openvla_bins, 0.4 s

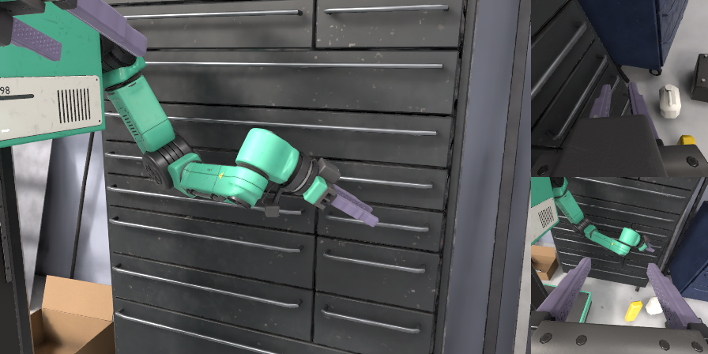R -157 -118 438, 30 13 95, 95 3 -30, 80. L 180 66 866, 81 46 36, 12 47 -87, 24. Camera 351, 1 -97 -22

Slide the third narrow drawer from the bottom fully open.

128 128 128 128 128 128 255 134 126 136 170 135 153 76
